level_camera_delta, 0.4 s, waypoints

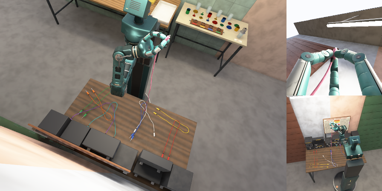R 133 423 488, 56 -78 -29, -81 -46 -36, 6, tips 0 -12 151, 8 5 150, -11 6 151. Base. Camera 1374, 10 88 47, 99 -11 0

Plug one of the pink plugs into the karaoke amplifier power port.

R500500500500500500494t499516491i489491492m516484487 B500500500
